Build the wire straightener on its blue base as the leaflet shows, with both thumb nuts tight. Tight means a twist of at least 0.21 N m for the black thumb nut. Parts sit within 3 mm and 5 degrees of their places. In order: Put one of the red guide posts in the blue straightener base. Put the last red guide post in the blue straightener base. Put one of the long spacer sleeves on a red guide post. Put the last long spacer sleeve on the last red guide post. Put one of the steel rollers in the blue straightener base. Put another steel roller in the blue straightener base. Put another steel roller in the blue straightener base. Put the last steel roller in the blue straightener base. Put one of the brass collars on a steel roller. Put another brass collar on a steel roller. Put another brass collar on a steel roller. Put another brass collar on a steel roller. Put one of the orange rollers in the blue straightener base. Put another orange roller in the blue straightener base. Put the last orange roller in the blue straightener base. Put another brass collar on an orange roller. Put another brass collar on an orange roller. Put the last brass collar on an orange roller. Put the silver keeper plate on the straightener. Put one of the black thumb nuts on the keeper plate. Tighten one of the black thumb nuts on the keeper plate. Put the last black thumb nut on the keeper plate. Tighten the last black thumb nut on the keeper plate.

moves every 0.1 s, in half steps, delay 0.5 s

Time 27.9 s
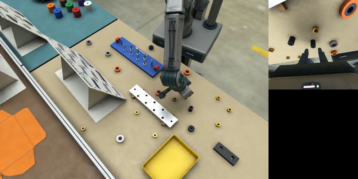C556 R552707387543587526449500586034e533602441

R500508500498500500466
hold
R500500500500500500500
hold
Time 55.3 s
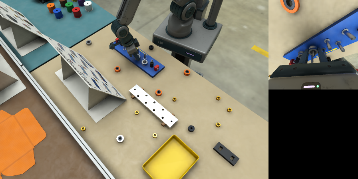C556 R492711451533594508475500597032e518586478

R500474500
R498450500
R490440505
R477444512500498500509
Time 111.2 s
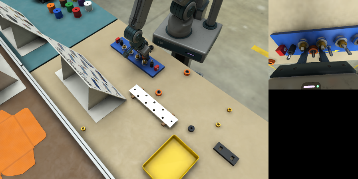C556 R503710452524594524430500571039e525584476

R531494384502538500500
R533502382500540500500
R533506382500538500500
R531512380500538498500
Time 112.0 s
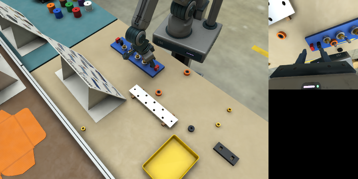C556 R510697425530594515457499590048e530584471

R503546474498508500500e481526474
R499528494
hold
hold
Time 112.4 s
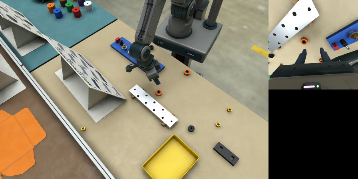C556 R516702401534594507481499598048e528591458

hold
hold
hold
R500520502
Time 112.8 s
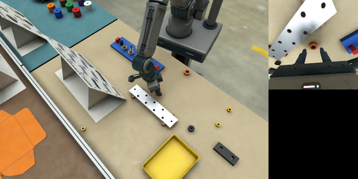C556 R518711393534594504488500599048e525597451

R502538502
R502532502
R500514500500500500460
R500502502500500500460
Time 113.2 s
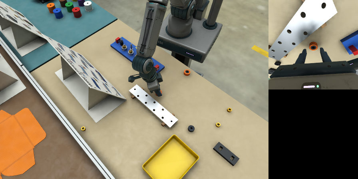C556 R518711393534594504489500599048e525597451

R498500500500500500460
R500500500500500500490
R500496500500500500490
R498474504500500500490
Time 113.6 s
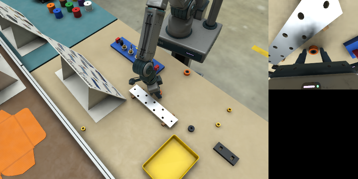C556 R519717393534594504488500599048e523599449

R495448515500496500500
R483428548500486502500
R470424581500476500500
R460438608500468500500
R456456621500464500500
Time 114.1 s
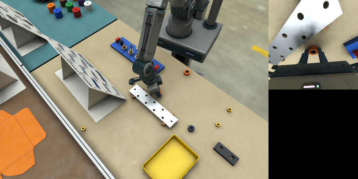C556 R519717393534594504488500599033e523599449

R454472627502462500500
R453480631502464500500
R451488631502464500500
R451494631500464500500
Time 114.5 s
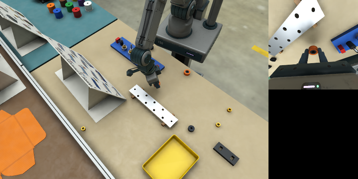C556 R515703402533594506479501598033e526591459

R450504629502466500500
R454512621502468500500
R466520588502476500500
R481524552500486502500
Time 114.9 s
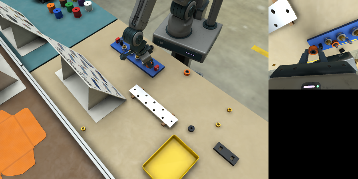C556 R506696428530594515455501589033e529583473

R490520525500494502500
R495512513
R498504504500498500500
hold
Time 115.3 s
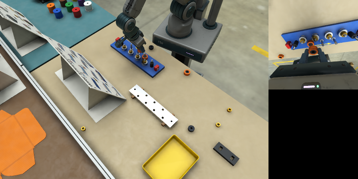C556 R496696455526594522435501576033e529580483

R500500500
hold
hold
hold
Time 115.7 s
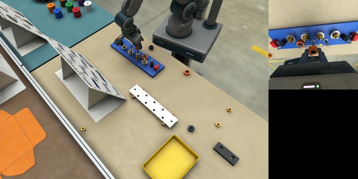C556 R493700462524594523430500572033e528581484

R502504500
R502506502
R500508502
R498510500
R500514500
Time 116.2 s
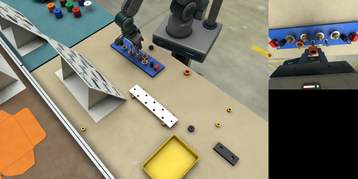C556 R493700462524594524430500571033e528581484

R500514500
R500508500
hold
hold
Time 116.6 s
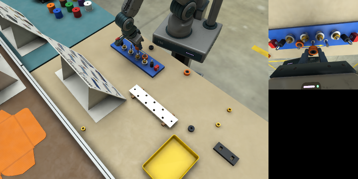C556 R493702462524594524430500571033e527581483

R500516500
R500530500
R500536500
R500532500
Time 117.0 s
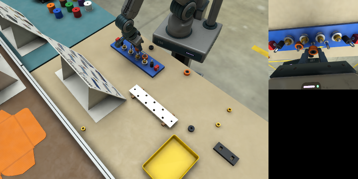C556 R493704462524594524430500571033e526582482

R500522500
R500510500500500500515
R500504500500500500506
hold
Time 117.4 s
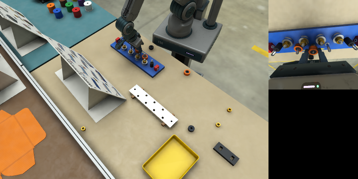C556 R493708462524594524430500571033e524583481

R500500500
R500494500
R500476500
R500456500
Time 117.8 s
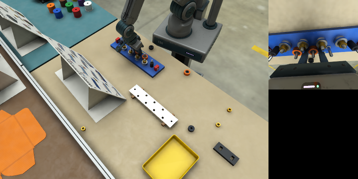C556 R493712462524594524430500571047e521585479

R506442497
R517442492500500500509
R546456475
R574472459502502500500
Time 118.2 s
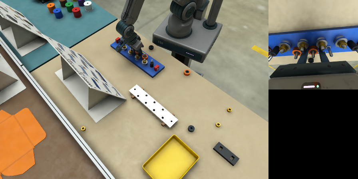C556 R493711462524594524430500571039e521585479

R595484446
R605492442
R607498441500502498500
R609502441
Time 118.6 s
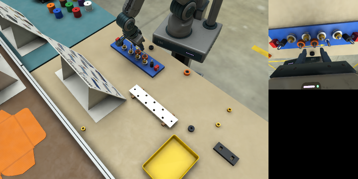C556 R495700461524594523430500571048e528581483

R609504441500502498500
R607508441500502500500
R605514440
R605522440500502498500
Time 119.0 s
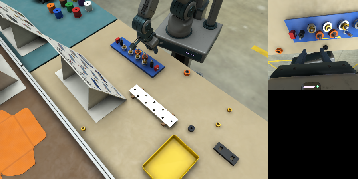C556 R515697450524594524431499572048e538578484

R599536444
R586548451
R555550466
R525546484498502500500
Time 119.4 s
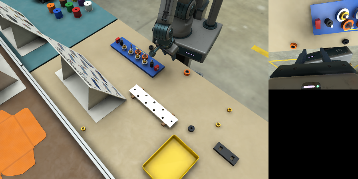C556 R538698437524594524431499573048e543578481

R506528495
R500512500
R500502500
hold
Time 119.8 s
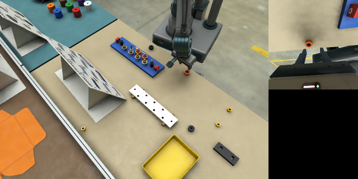C556 R558706426525594524432499573048e544581469

hold
R502506498e489506495
R504516496e489510487
R504524496
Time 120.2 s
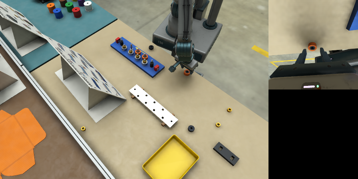C556 R559711425525594523432500574048e543584463

R502524500
R500518502
R500510500500500500460
R500502500500500500460
R500500500500500500460
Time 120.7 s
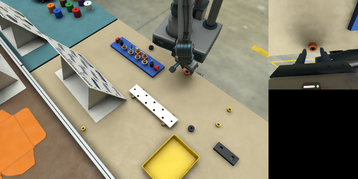C556 R560713425525594523433500574048e541585462

hold
R498496500
R496476502
R491454507
